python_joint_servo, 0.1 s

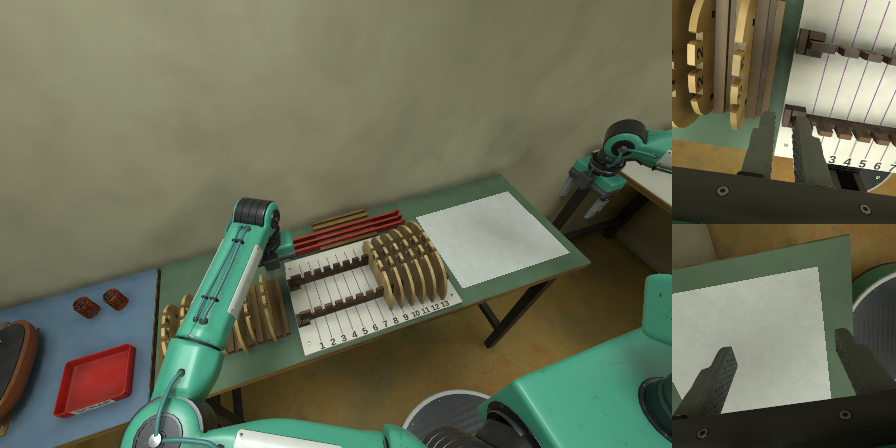R joints 132 71 -124 113 -76 91 -52, 493 -411 981, 0 0 -100, -100 1 0, 82. L joints 110 67 -101 99 99 -97 31, 560 434 982, -1 0 -100, -1 -100 0, 16. Torso joints 530. Base. Camera 106 392 1646, 63 -17 -76, -31 -95 -5
right.servo_j([2.305, 1.238, -2.165, 1.967, -1.324, 1.587, -0.900])
right.gripper.move(0.082)
left.servo_j([1.924, 1.170, -1.758, 1.728, 1.732, -1.688, 0.542])
left.gripper.move(0.016)
torso.move(0.530)
base.move(0.000, 0.000, 0.000)

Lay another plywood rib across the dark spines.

right.servo_j([2.304, 1.238, -2.165, 1.967, -1.325, 1.587, -0.899])
left.servo_j([1.918, 1.227, -1.779, 1.651, 1.695, -1.682, 0.407])
